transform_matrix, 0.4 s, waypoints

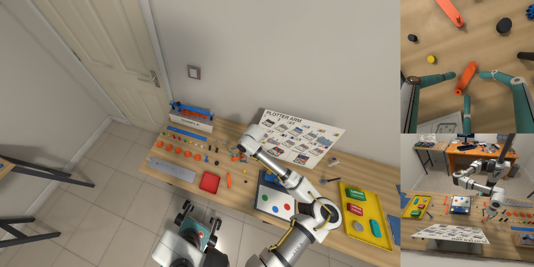R 632 -49 837, 0 0 -100, 68 73 0, 60, tips 0 -36 200, 31 18 199, -32 18 199. Base. Camera 242 26 1678, 43 24 -87, 47 -88 0
matrix: -0.731 0.683 0.001 0.632 0.683 0.731 0.001 -0.049 0.000 0.001 -1.000 0.837; gripper: 0.060; thumb: 0.000 -0.036 0.200; index: 0.031 0.018 0.199; middle: -0.032 0.018 0.199
base: 0.000 0.000 0.000

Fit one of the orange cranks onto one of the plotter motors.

matrix: -0.730 0.684 0.002 0.632 0.684 0.730 0.001 -0.049 -0.001 0.002 -1.000 0.812; middle: -0.032 0.019 0.199
